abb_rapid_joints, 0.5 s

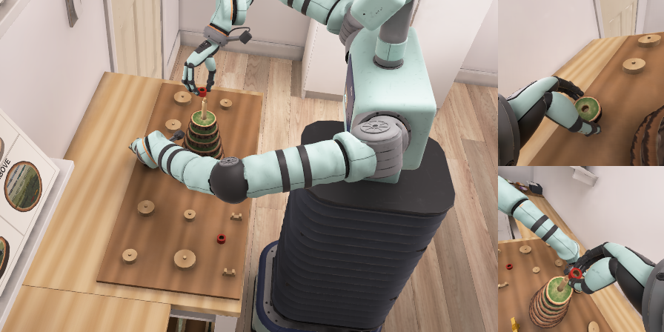R joints 95 51 -64 111 101 -71 81, 464 21 296, -18 30 -94, 86 51 0, 18, tips 13 24 104, 20 54 105, 5 55 105. L joints 82 37 -91 68 115 -28 19, 597 26 39, -20 -35 -91, -87 50 0, 61, tips 13 -3 105, 18 -76 106, 3 -76 105. Torso joints 242. Base. Camera 347 1019 1083, -2 -69 -72, -99 -8 10
T_ROB_R: MoveAbsJ [94.8,51.3,-63.5,110.8,100.9,-71.0,80.7], vmax, fine, tool0;
T_ROB_R: g_MoveTo 17.9;
T_ROB_R: Set_thumb [12.6,24.0,103.9];
T_ROB_R: Set_index [19.7,54.3,105.0];
T_ROB_R: Set_middle [5.5,54.6,104.5];
T_ROB_L: MoveAbsJ [81.5,37.2,-91.0,68.0,115.2,-27.7,19.3], vmax, fine, tool0;
T_ROB_L: g_MoveTo 60.7;
T_ROB_L: Set_thumb [13.3,-2.7,104.8];
T_ROB_L: Set_index [18.0,-75.8,105.7];
T_ROB_L: Set_middle [3.2,-76.2,105.4];
Set_torso [242.0];
Set_base [0.0,0.0,0.0];

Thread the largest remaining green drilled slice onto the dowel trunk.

T_ROB_R: MoveAbsJ [94.6,50.6,-64.5,112.5,98.7,-71.0,83.3], vmax, fine, tool0;
T_ROB_R: g_MoveTo 14.0;
T_ROB_R: Set_thumb [12.9,26.5,103.4];
T_ROB_R: Set_index [19.4,52.1,104.4];
T_ROB_R: Set_middle [5.4,54.0,104.1];
T_ROB_L: MoveAbsJ [81.0,36.7,-90.8,67.3,115.1,-27.6,18.8], vmax, fine, tool0;
T_ROB_L: g_MoveTo 50.2;
T_ROB_L: Set_thumb [13.1,-8.5,104.8];
T_ROB_L: Set_index [17.9,-71.5,105.7];
T_ROB_L: Set_middle [3.3,-71.9,105.4];
Set_base [0.0,0.1,0.0];
